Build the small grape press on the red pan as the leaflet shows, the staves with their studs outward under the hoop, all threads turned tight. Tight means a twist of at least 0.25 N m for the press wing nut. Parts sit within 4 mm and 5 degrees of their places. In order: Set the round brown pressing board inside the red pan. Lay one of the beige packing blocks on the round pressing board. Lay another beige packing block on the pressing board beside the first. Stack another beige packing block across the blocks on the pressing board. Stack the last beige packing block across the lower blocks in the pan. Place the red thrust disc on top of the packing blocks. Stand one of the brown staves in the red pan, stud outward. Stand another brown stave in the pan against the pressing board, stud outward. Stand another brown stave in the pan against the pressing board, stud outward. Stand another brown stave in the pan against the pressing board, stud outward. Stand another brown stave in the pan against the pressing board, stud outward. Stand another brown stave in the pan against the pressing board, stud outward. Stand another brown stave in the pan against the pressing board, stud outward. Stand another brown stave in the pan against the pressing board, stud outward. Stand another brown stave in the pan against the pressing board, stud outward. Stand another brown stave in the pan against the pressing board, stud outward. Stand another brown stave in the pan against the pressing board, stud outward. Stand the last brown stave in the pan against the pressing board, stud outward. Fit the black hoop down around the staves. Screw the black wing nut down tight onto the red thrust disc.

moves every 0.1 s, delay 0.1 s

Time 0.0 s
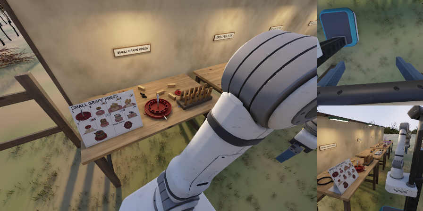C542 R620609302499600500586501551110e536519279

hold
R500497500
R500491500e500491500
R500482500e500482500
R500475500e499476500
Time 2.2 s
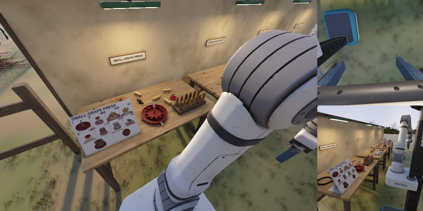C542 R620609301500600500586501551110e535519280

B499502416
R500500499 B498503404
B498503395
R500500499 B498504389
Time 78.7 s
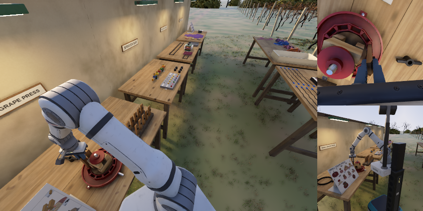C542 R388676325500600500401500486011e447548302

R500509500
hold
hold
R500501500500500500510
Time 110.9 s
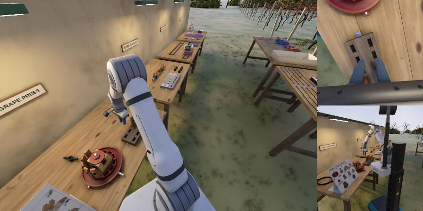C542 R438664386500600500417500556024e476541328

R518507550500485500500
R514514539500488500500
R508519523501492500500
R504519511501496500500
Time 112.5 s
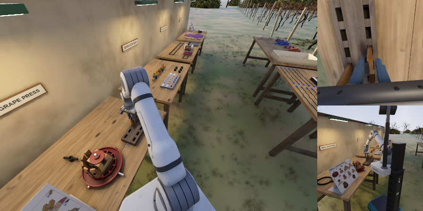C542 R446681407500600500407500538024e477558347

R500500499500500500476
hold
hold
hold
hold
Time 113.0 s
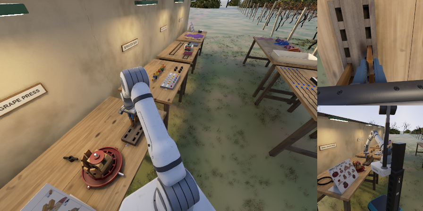C542 R445681407500600500407500537012e477558347

hold
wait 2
R500490500
R500480499
R499465496
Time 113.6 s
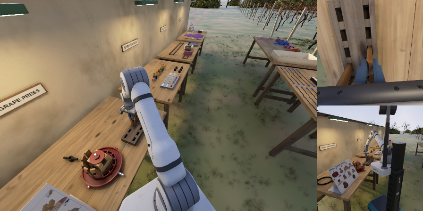C542 R446680407500600500407500538011e477558346

R498456491500501500500
R494459477500504500500
R490469461499506500500
R485477448499508500500
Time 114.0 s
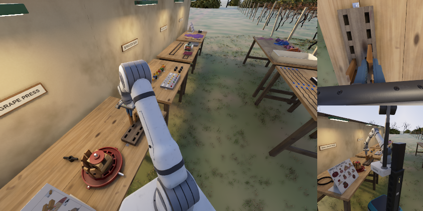C542 R444665403500600500408500540011e479548338

R484480443500509499500
R484482440500509499500
R483483440499509500500
R483483441499510500500
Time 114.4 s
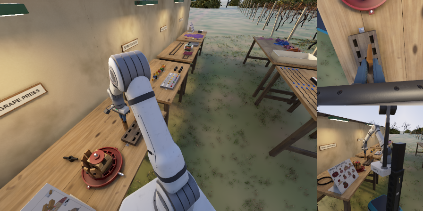C542 R438656381501600501414500550011e479536323

R484482441499510500500
R484482440500509500500
R483482440500509500500
R483482440499509500500
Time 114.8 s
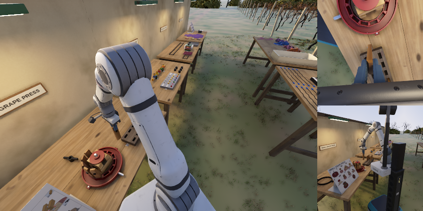C542 R431649356501600501421500562011e481528307

R483482440499510500500
R483482440499510500500
R483483442499509500500
R485489448499508500500
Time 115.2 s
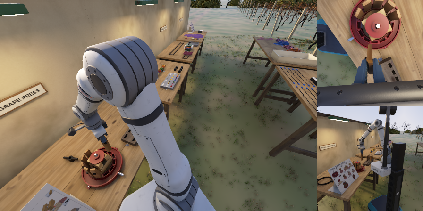C542 R425642332501600501431500572011e484523293

R488497457499507500500
R491506472
R494512486500502501500
R498511495
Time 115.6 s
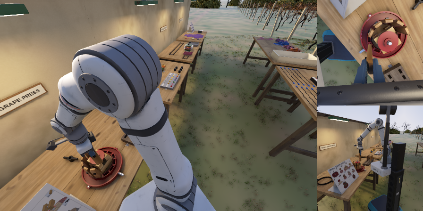C542 R420640314501600500438500578011e485521286

hold
hold
hold
R499508500499500499500
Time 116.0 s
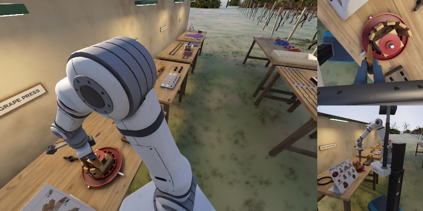C542 R419642313500600500438500579011e484522286

R499519500
R499535500
R500546501
R501551500
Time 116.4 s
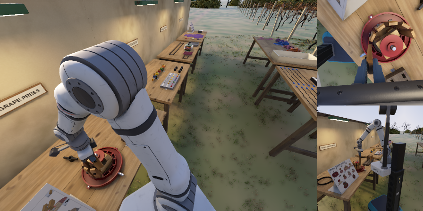C542 R419650313501600499438501579011e478524289

R500549500
R500537500
R501524500
R501517500
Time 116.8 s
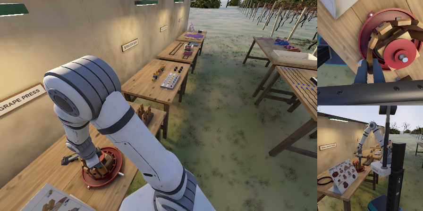C542 R419669313502600499438501579011e465532294

R501516500
R500516500
R500514500
R500509500
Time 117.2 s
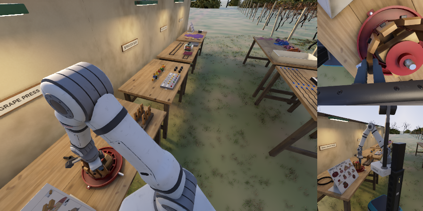C542 R419676313501600499438501579011e460535296

hold
hold
R500501500500500500510
R500501500500500500508
hold
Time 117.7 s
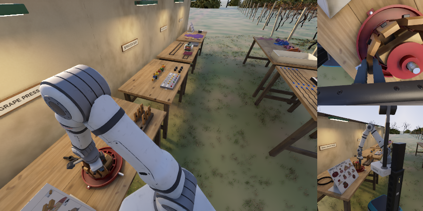C542 R419678313501600499438501579011e458537297

hold
hold
hold
hold
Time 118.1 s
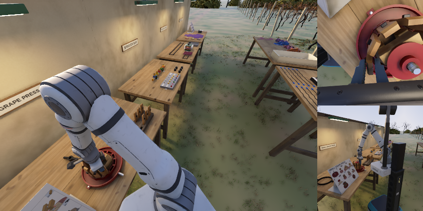C542 R419679313501600499438501579019e458537297

hold
hold
hold
hold
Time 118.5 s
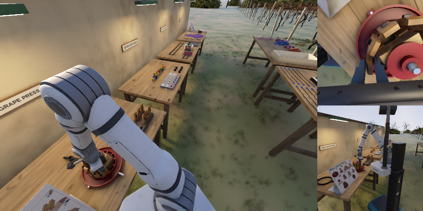C542 R419679313501600499438501579019e458537297

hold
hold
R500491500
R500482501500501500500
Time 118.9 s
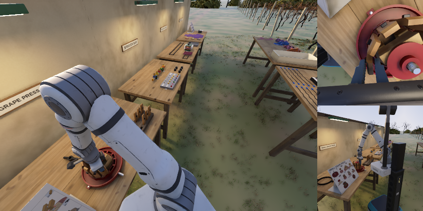C542 R419679313501600499438501579019e458537297

R503473505500505500500
R507470512500509500505
R512478524500518500500
R517489535500526500500
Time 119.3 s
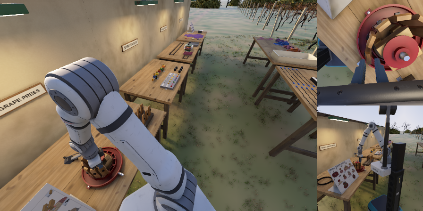C542 R420669315501600499443501582019e465531296

R520496542500531500500
R522498545500533500500
R523499545501533500500
R522499545501533500500
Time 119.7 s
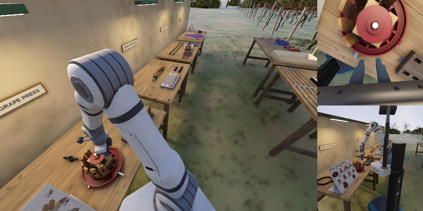C542 R428666331500600499481501598024e472530302

R521499545501534500500
R522499545500534500500
R523499545500533499500
R522499545500533499500
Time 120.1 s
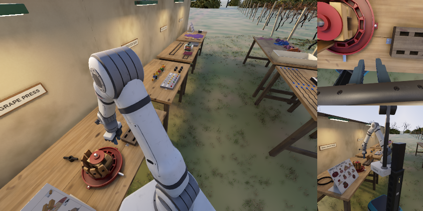C542 R437666349500600499529501596024e476531311

R522499545501533500500
R522499545501533500500
R522498545501533500500
R522499545500534500500
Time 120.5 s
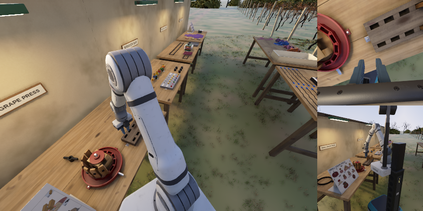C542 R446665368500600499570501572024e481534321

R522499544500534500500
R522499545500533500500
R522498545501533499500
R522499545501533499500
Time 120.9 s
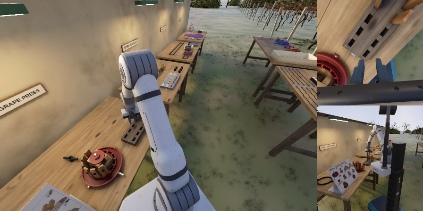C542 R455665386499600499595501531024e485538330

R522499544501533500500
R521500543500533500500
R518506537500528500500
R514513529501521500500
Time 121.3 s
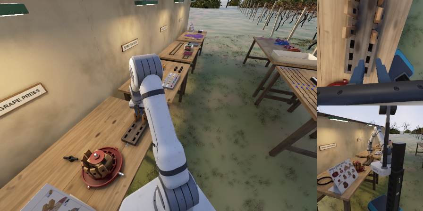C542 R464665405500600499599500484024e489545339

R508518517501513500500
R504518507500506500500
R501512502500502500500
hold
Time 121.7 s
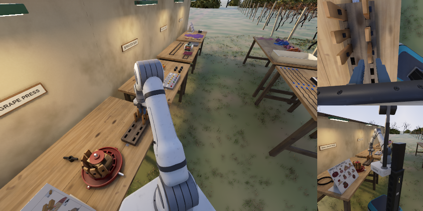C542 R468671413500600499593500463024e490551346

hold
hold
R500500499
R500502499
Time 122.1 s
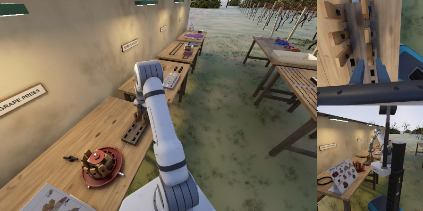C542 R468672413500600500593500463024e490552347

R500509499
R500517500
R500521500500500499500
R500519500
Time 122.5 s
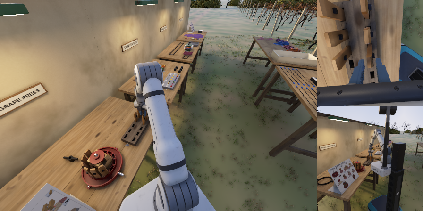C542 R468677413500600500593500463024e490554348

R500511499
R500504500
hold
R500500500500500500476
hold
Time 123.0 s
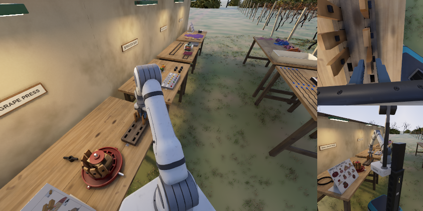C542 R468681413501600500593499463024e489557350

hold
hold
hold
hold
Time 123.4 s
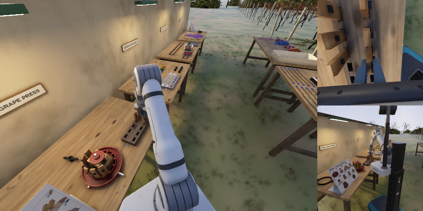C542 R468681413501600500593499463011e489557350

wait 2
R500490500
R500479499
R498463497500498500500
R494455493500493500500
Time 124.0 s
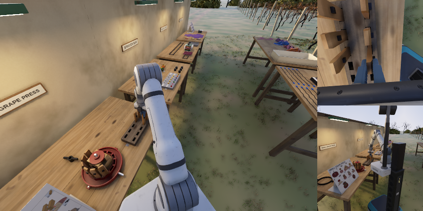C542 R468678413501600500593499463011e489554349

R484460485500484500500
R474472476499474500500
R467482469499467500500
R465485467500464500500
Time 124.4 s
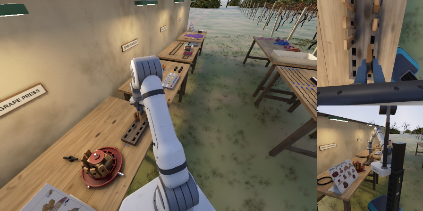C542 R462662407501600500599499483011e488545340

R465486465500464500500
R464486465500463500500
R464486466500463500500
R465486466499463500500
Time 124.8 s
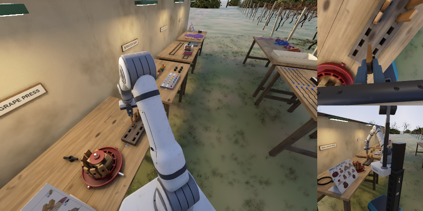C542 R448656393501600500594499535011e483539330

R465486466499464500500
R464486466499464500500
R464486466500463501500
R464486466500463501500
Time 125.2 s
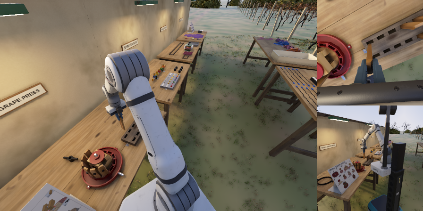C542 R431650378501600500559499581011e477535318

R465486465500463500500
R465486465499463500500
R464486466499463500500
R464486466500464500500
